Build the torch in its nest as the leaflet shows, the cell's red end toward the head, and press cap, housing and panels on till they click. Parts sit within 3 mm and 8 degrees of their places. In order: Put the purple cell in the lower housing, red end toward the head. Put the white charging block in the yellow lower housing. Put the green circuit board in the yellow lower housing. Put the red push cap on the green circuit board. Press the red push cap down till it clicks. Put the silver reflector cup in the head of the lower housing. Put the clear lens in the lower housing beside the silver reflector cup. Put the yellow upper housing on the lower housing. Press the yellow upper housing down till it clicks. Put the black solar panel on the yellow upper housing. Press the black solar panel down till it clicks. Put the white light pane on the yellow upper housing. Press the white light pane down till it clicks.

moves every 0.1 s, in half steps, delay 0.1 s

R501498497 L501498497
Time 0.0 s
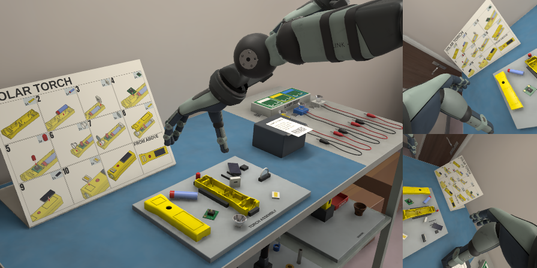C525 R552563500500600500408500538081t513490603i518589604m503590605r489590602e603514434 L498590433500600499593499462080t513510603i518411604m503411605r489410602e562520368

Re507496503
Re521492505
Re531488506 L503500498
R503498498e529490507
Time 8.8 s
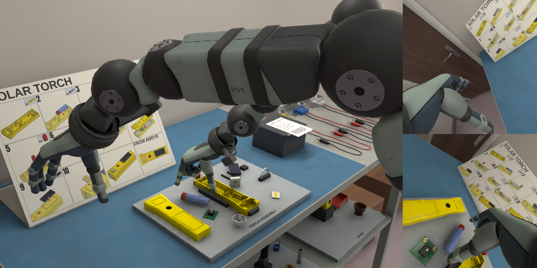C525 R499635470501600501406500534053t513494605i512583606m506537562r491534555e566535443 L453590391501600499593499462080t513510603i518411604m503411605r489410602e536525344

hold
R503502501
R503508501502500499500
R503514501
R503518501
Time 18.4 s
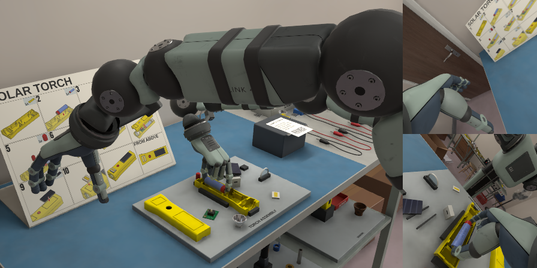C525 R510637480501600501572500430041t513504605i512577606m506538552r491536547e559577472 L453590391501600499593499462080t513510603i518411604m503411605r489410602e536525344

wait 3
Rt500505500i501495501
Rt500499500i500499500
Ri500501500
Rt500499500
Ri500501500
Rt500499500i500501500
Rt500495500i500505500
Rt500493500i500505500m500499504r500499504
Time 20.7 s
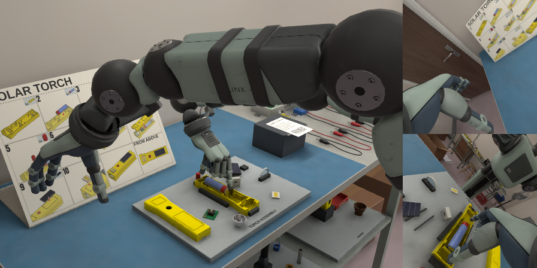C525 R510635480501600501572500430054t513494605i512584605m506536562r491534555e559575472 L453590391501600499593499462080t513510603i518411604m503411605r489410602e536525344

Rt500509500i500491500
Rt500510500i500490500
Rt500510500i500490500
Rt500504500i500495500
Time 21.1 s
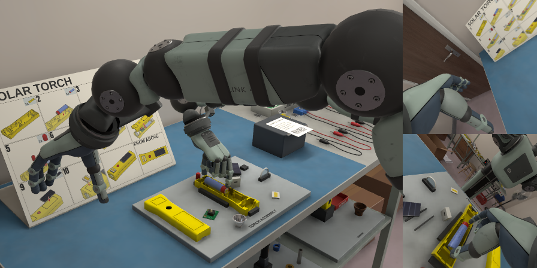C525 R510635480501600501572500430038t513504605i513574606m506536562r491534555e559575472 L453590391501600499593499462080t513510603i518411604m503411605r489410602e536525344

Rt501520498i502480498m500500498r500500499
Rt500499500i500499500m499500500r500500501
Rt500500499i500502500
Rt499497500i499505500m500500501r500500501
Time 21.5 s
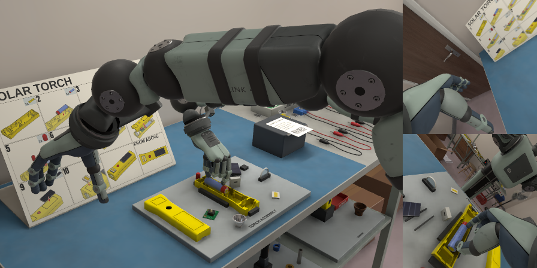C525 R510635480501600501572500430023t513514605i513563605m505536561r491534555e559575472 L453590391501600499593499462080t513510603i518411604m503411605r489410602e536525344

Rt500499500i500503500
Ri500501500
hold
R505502497498500501500t500499500
R505506497
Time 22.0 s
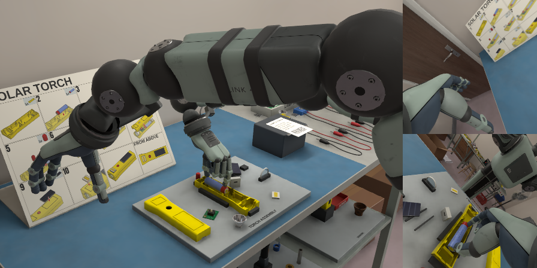C525 R510635480501600500572499430029t513511605i513568605m505536562r491534556e559575472 L453590391501600499593499462080t513510603i518411604m503411605r489410602e536525344

R503510498497500499500
R503514498
R503516498
R502518499
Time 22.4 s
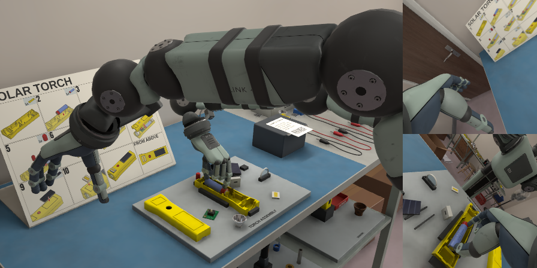C525 R510636480501600499572498430029t513510605i513568605m505536562r491534556e559578472 L453590391501600499593499462080t513510603i518411604m503411605r489410602e536525344

R502520499
R502520499
R501524497
R501524497i500499500
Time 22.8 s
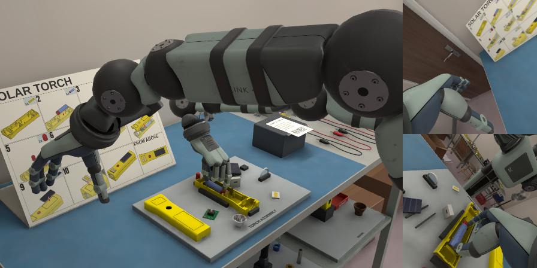C525 R510637480502600499572498430029t513511604i513569605m505536562r491534556e558582471 L453589391500600499593499462080t513510603i518411604m503411605r489410602e535525344

hold
R502524499
hold
R502520499
R504512499
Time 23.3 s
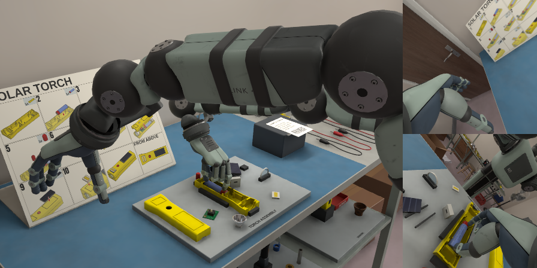C525 R510638480502600498572497430029t513510604i513568605m505536562r491534556e558582471 L453590391500600499593499462080t513510603i518411604m503411605r489410602e535525344

R504498499t500497500i500503501
R506478498t500496500
R507462500i500504501
R509456499t500498500
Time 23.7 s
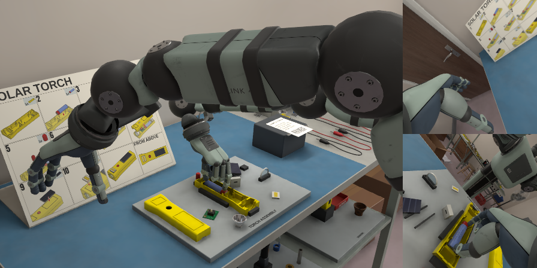C525 R510635480502600499572498430033t513508605i513571606m505536562r491534556e559576472 L453590392501600499593499462080t513510603i518411604m503411605r489410602e536525344

R508470497t500501500
R505486497t500501500i500499500
hold
hold
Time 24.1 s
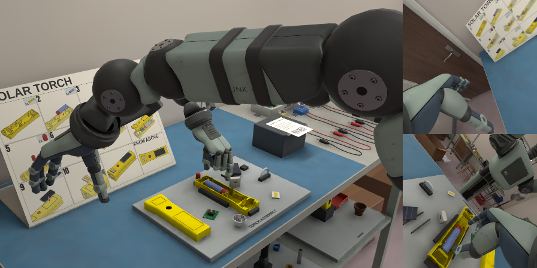C525 R511630480502600499572498430034t513507604i512571606m505536562r491534556e560573473 L453590391501600499593499462080t513510603i518411604m503411605r489410602e536525344

hold
hold
R506498498500508500500t500502500i500501499
R507498500500518500500t500505500i500498499
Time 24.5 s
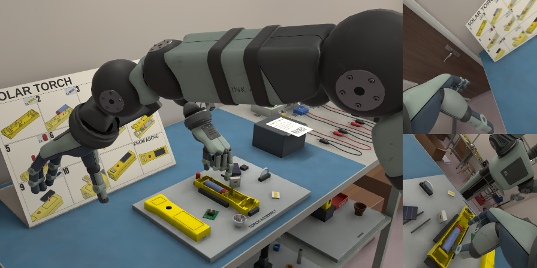C525 R511630480502600499571498430034t513508604i513571606m505536562r491534556e560572473 L453590391501600499593499462080t513510603i518411604m503411605r489410602e536525344

R509498503501534502500i500496500
R513498506501550502500t500505500i500495500
R516498509500562500500t500504500i500494500
R516498509500570500500t501519496i502480496m500500498r500500498
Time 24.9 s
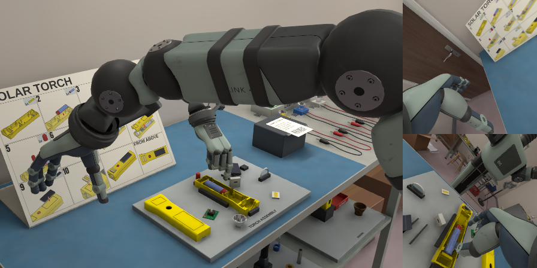C525 R512630481501600500548499412027t513513605i513567605m505536562r491534556e566565480 L453590391501600499593499462080t513510603i518411604m503411605r489410602e536525344

R517498508500574500500t500501500i500499500m500500501r501500500
R517498508500576500500m500500501r501500500
R516498509500574500500r500500501
R516498509500574500500
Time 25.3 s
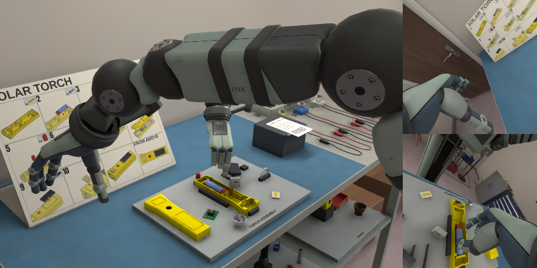C525 R516630483501600499495499400020t513517604i513563605m505536562r492534555e579554488 L453590391501600499593499462080t513510603i518411604m503411605r489410602e536525344

R516498509500574500500e566472533
R516498509500574500500e567478532
R516498509502574499500
R516498509502574499500
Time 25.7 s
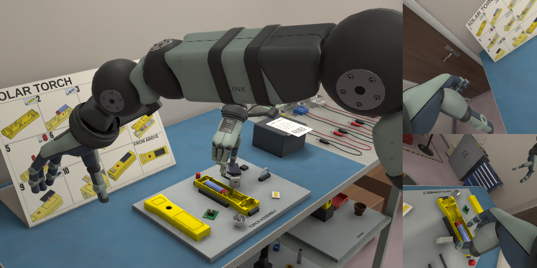C525 R518630485501600499450500414024t513515605i513565605m505536563r492534556e590549493 L453590391501600499593499462080t513510603i518411604m503411605r489410602e536525344

R514498507501574502500
R513500508501570502500
R512504507500558500500
R509506503502544499500
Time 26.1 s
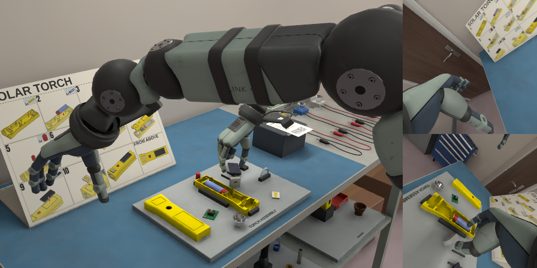C525 R522631487501600499410501457024t513515605i513565605m505536563r492534556e604545496 L453590391501600499593499462080t513510603i518411604m503411605r489410602e535525344

R506508501502528499500
R503506501500512500500
R502504499500504500500
hold
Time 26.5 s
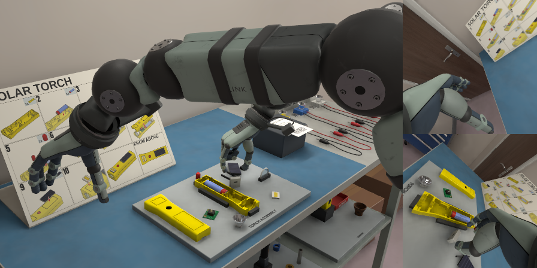C525 R523633487502600499404501473024t513515605i513565605m505536563r492534556e604545496 L453590391501600499593499462080t513510603i518411604m503411605r489410602e535525344

hold
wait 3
R499498498
hold
hold
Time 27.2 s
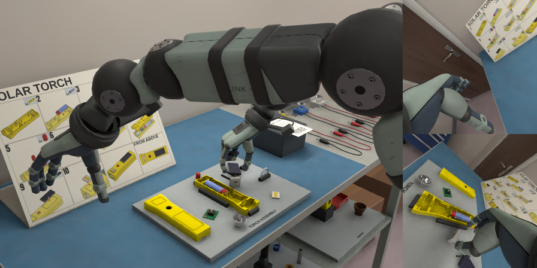C525 R522633487502600499404502474024t513515605i513565605m505536563r492534556e604545496 L453590392501600499593499462080t513510603i518411604m503411605r489410602e535525344

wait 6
R503502498
R503508498501498502500
R505514497
R504518495501498502500
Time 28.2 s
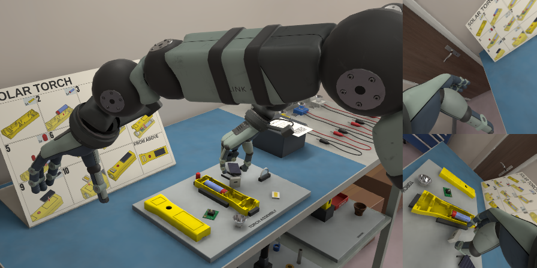C525 R522634487501600500404501473024t513515605i513565605m505536563r492534556e604546496 L453590391501600499593499462080t513510603i518411604m503411605r489410602e535525344

R505520497
R503520498
R503514498
R501506497
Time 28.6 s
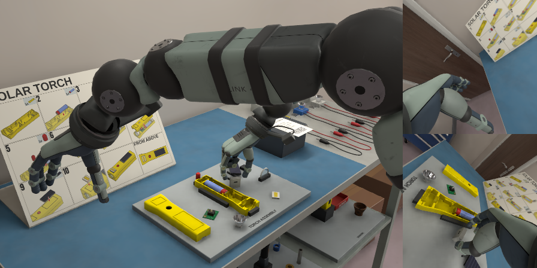C525 R523638487501600500404501472024t513515605i513565605m505536563r492534556e603548497 L453590392501600499593499462080t513510603i518411604m503411605r489410602e535525344

R501502497
hold
hold
Rt500503500i500498500
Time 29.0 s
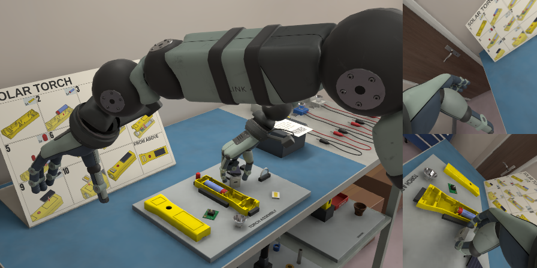C525 R523639487500600500404500472023t513515605i513565605m505536563r492534556e602548497 L453590392501600499593499462080t513510603i518411604m503411605r489410602e535525344

Rt500506500i500495500
hold
Rt500505500i500495500
Rt500504500i500495500
Rt500504500i500495500
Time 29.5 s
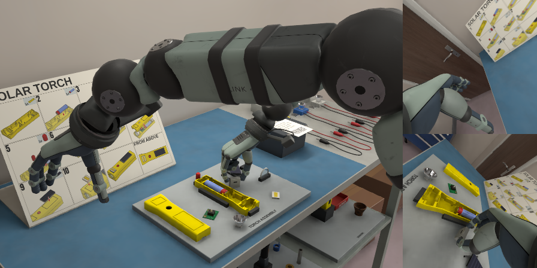C525 R523639487501600500404500472014t513521605i513559605m505536563r492534556e602548497 L453590392501600499593499462080t513510603i518411604m503411605r489410602e535525344

Rt500504500i500495500
Rt500503499i500497499
Rt500507498i501493498m500500498r500500498
Rt501510497i502491497m500500497
Rr500500497
R503494498t501510498i501490498m500500497
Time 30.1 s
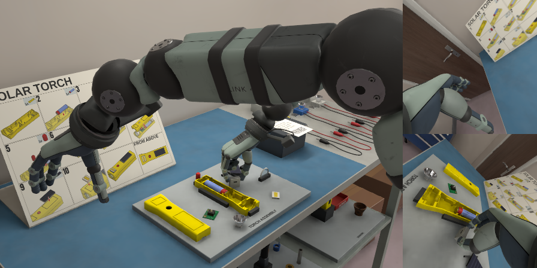C525 R523639487500600500404500472012t513523604i513557605m505537561r492534554e602548497 L453590392501600499593499462080t513510603i518411604m503411605r489410602e535525344

R503486498m500500497r500500498
R502474499r500500498
R501466497m500500497r500500498
R501468497
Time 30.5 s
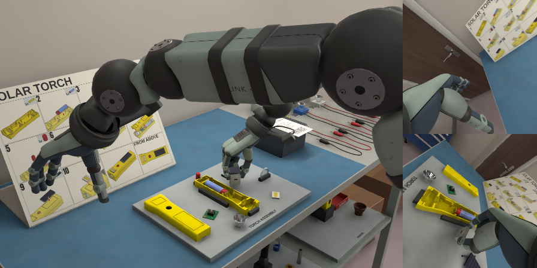C525 R523635487500600500404500472011t513523604i513557605m506537557r492534551e604546496 L453590392501600499593499462080t513510603i518411604m503411605r489410602e535525344

R501476497m500500497r500500498e507496500
R502486499e504502502
R502494499e500502500
Rm500501498r500501498e496500498
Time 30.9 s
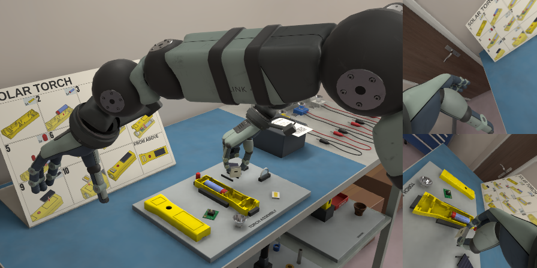C525 R523632487501600500404501472011t513523605i513557605m506537554r492534550e606545496 L453590391501600499593499462080t513510603i518411604m503411605r489410602e535525344

hold
hold
R496498498500496500500
R489498498500490500500r500501499
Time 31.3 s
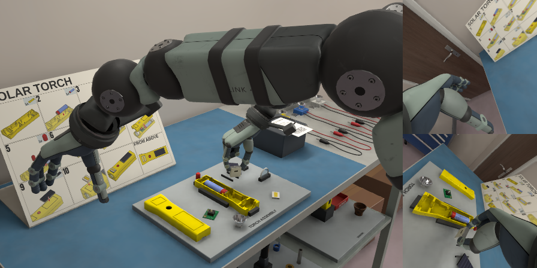C525 R523631487501600500404501472012t513523605i513557605m506538553r492535548e605545496 L453590391501600499593499462080t513510603i518411604m503411605r489410602e536525344

R479498497501482502500
R469498497501476502500
R460498498500468500500
R454498500500464500500
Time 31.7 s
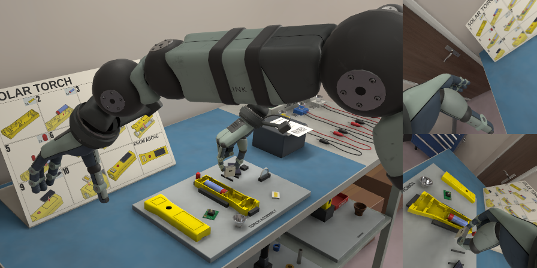C525 R517631487500600500409500458012t513523605i513557605m506538552r492536547e598547495 L453590392501600499593499462080t513510603i518411604m503411605r489410602e536525344

R453498498500462500500
R456500498500464500500
R462502497500470500500
R472504497501476502500
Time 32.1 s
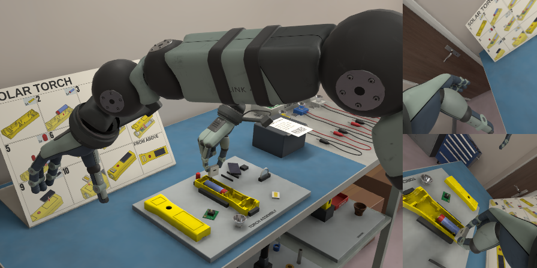C525 R507632487501600500424500435012t513523605i513557605m506538552r492536547e586552492 L453590392501600499593499462080t513510603i518411604m503411605r489410602e536525344

R483506497501484502500
R494506499
R499502498500498500500
hold
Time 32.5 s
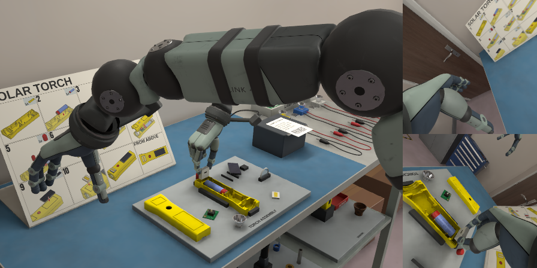C525 R503633487500600500430500428012t513523605i513557605m506538552r492536547e582555491 L453590391501600499593499462080t513510603i518411604m503411605r489410602e536525344

hold
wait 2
R503500501
R501504502500498500500
R500506500
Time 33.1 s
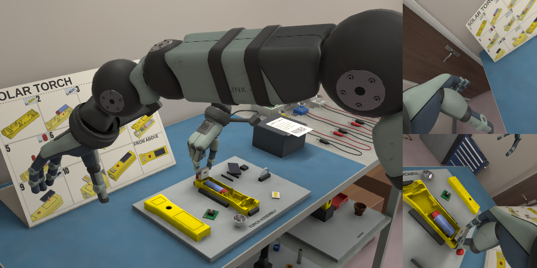C525 R503633487500600500431500428012t513523605i513557605m506538552r492536547e582556491 L453590391501600499593499462080t513510603i518411604m503411605r489410602e536525344

R499506498
R500504500
R500504500
R500504500
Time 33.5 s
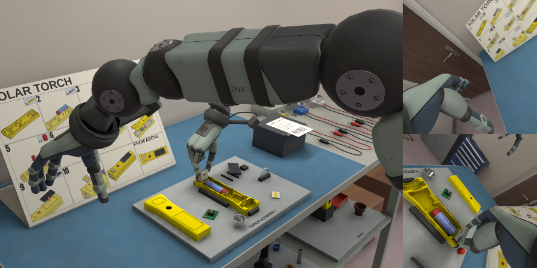C525 R503635488500600500431500427012t513523605i513557605m506538552r492536547e581557491 L453590391501600499593499462080t513510603i518411604m503411605r489410602e536525344

R502506499
R502506499
R503508498
R503506498
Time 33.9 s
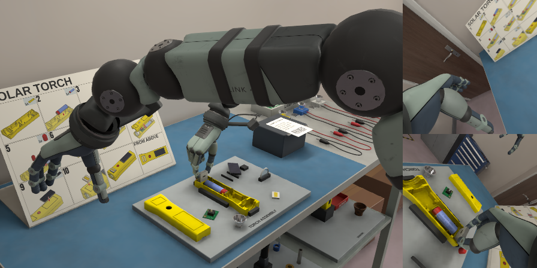C525 R503636488501600500431500427012t513523605i513557605m506538552r492536547e581558491 L453590391501600499593499462080t513510603i518411604m503411605r489410602e536525344

R503504498
hold
hold
hold
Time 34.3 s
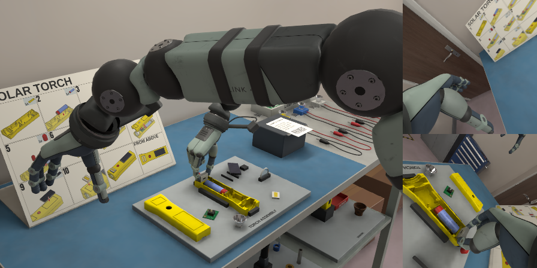C525 R503637488500600500431500427012t513523605i513557605m506538552r492536547e581558491 L453590391501600499593499462080t513510603i518411604m503411605r489410602e536525344

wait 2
Rt500505499i501495499
Rt501500500i500499500
Rt500499500i500501500
hold
Rt500499500i500501500
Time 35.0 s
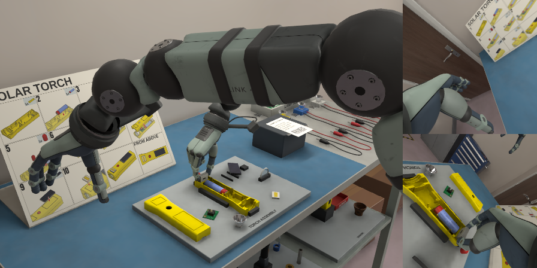C525 R503637488500600500431500427014t513521605i512558606m506538552r492536547e581558491 L453590391501600499593499462080t513510603i518411604m503411605r489410602e536525344

Rt500499500i500501500
Rt500496500i500504500
hold
Ri500502500m500499504r500499503
